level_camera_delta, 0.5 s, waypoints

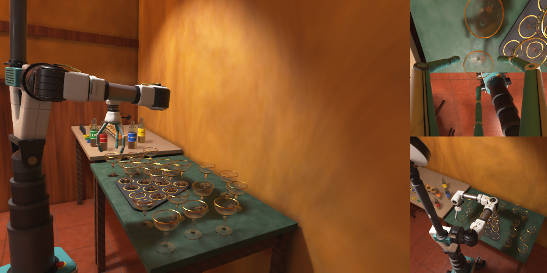R -460 390 1390, -1 100 0, 1 0 -100, 103, tips 0 -58 199, 50 29 199, -50 29 199. Base. Camera 534, 1 20 98, 100 -7 0

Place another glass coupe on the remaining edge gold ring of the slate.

R500536500500500500493t500507500i496497500m506497500 B500500500
